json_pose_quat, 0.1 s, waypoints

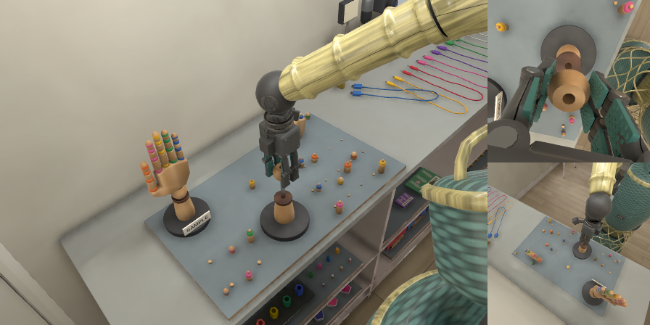R 580 -78 207, 0 -1 -100, -99 -12 0, 41. Camera 26 308 892, 64 -33 -69, -54 -83 -11
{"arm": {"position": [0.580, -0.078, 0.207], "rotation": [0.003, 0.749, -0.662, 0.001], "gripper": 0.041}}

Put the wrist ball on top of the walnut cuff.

{"arm": {"position": [0.580, -0.078, 0.188], "gripper": 0.032}}
